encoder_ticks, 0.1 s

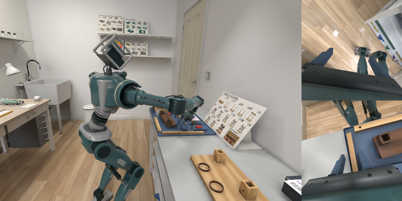R joints 89 76 -97 93 -63 104 -127, 336 -392 75, -46 33 -82, 57 82 1, 42. L joints 101 82 -91 128 98 -97 46, 330 332 135, 0 0 -100, 0 -100 0, 110. Torso joints 315. Base. Camera -423 -984 514, 62 73 -28, 77 -64 3
3061,2918,948,3106,1328,3228,600,42,3200,2984,1016,3507,3160,942,2577,110,315,0,0,2048

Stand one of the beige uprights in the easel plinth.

3036,2916,941,3103,1319,3198,590,42,3200,2984,1016,3507,3160,942,2577,110,315,0,0,2048
